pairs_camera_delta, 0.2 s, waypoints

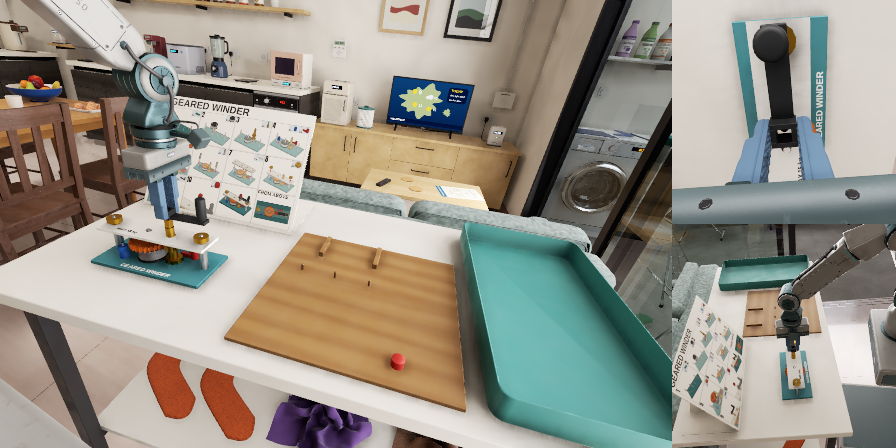R -312 -27 603, -10 88 46, -21 43 -88, 20. Camera 406, 10 -88 -46

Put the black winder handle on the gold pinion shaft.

position x=-1 y=+4 z=+2 grip=-10
